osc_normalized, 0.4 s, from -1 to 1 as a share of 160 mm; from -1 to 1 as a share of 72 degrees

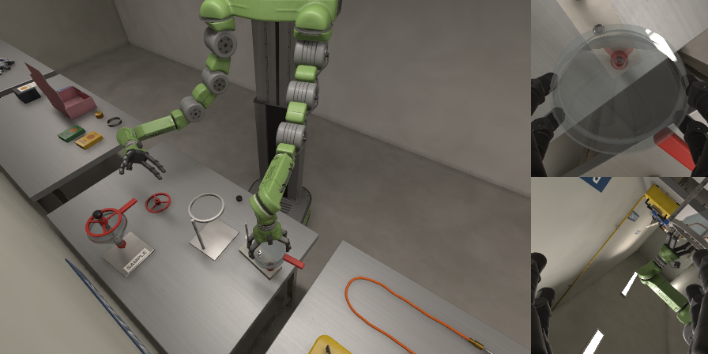R 611 -292 310, 58 82 0, -62 44 -65, 126, tips 19 -74 147, 18 74 147, -18 74 147, -18 -74 147. L 667 259 179, 0 2 -100, -57 82 1, 106, tips 20 61 147, 18 -61 146, -18 -61 146, -18 61 146. Base. Camera 1114 478 1073, -62 -30 -73, -40 92 -4

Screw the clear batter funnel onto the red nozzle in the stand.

[0.002, 0.001, -0.001, 0.000, 0.000, 0.000, -1.00, 0.000, 0.000, 0.000, 0.000, 0.000, 0.000, 0.000, 0.000, 0.000, 0.000, 0.000, 0.000, -0.003, -0.003, -0.001, 0.001, -0.002, -0.469, -0.44, 0.000, 0.000, 0.000, 0.000, 0.000, 0.000, 0.000, 0.000, 0.000, 0.000, 0.000, 0.000, 0.000, 0.000, 0.000]
